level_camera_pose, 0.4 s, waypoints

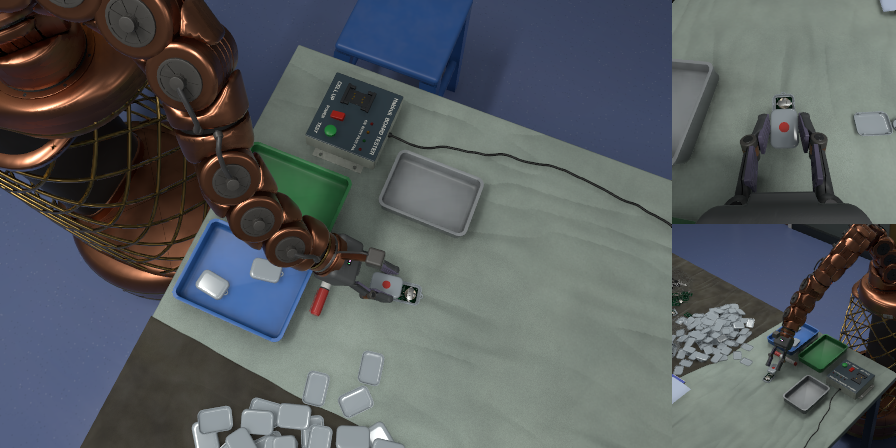R 77 863 181, 71 68 -18, -25 0 -97, 37. Camera 910, -1 95 31, 100 1 0
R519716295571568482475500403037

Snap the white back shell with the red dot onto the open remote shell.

R512716297571568482475500403030
